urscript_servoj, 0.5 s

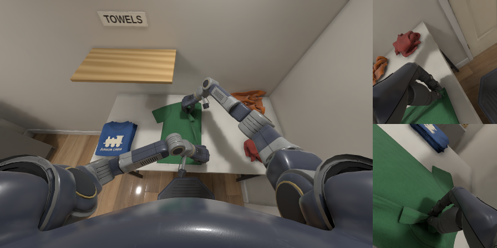R joints 6 56 -59 34 84 -66 -80, 572 -11 34, 1 0 -100, -2 100 0, 0, tips 15 38 125, 21 51 126, 8 52 126, -12 48 122, -28 49 109. L joints 44 28 -110 102 41 -58 -26, 258 -71 29, 0 0 -100, 1 100 0, 0, tips 15 -40 126, 22 -53 126, 9 -53 127, -12 -47 122, -28 -49 109. Torso joints 630. Base. Head 0 60. Camera 101 0 695, 50 0 -87, 0 -100 0
servoj([0.1128, 0.9824, -1.0363, 0.6004, 1.4700, -1.1594, -1.3978]) # right
rq_move(255) # right
set_thumb([0.015, 0.038, 0.125]) # right
set_index([0.021, 0.051, 0.126]) # right
set_middle([0.008, 0.052, 0.126]) # right
set_ring([-0.012, 0.048, 0.122]) # right
set_little([-0.028, 0.049, 0.109]) # right
servoj([0.7746, 0.4807, -1.9158, 1.7836, 0.7171, -1.0063, -0.4613]) # left
rq_move(255) # left
set_thumb([0.015, -0.040, 0.126]) # left
set_index([0.022, -0.053, 0.126]) # left
set_middle([0.009, -0.053, 0.127]) # left
set_ring([-0.012, -0.047, 0.122]) # left
set_little([-0.028, -0.049, 0.109]) # left
set_torso([0.630])
set_base([0.000, 0.000, 0.0000])
set_head([-0.0015, 1.0456])

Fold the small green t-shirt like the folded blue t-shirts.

servoj([0.1206, 0.9802, -1.0345, 0.5990, 1.4694, -1.1636, -1.4077]) # right
rq_move(164) # right
set_thumb([0.015, 0.018, 0.124]) # right
set_index([0.022, 0.076, 0.126]) # right
set_middle([0.004, 0.075, 0.126]) # right
set_ring([-0.013, 0.079, 0.123]) # right
set_little([-0.028, 0.075, 0.110]) # right
servoj([0.7349, 0.4641, -1.8807, 1.7714, 0.7039, -1.0154, -0.4548]) # left
rq_move(163) # left
set_thumb([0.015, -0.017, 0.125]) # left
set_index([0.021, -0.073, 0.126]) # left
set_middle([0.004, -0.077, 0.126]) # left
set_ring([-0.013, -0.077, 0.122]) # left
set_little([-0.028, -0.075, 0.110]) # left
set_head([-0.0028, 1.0436])
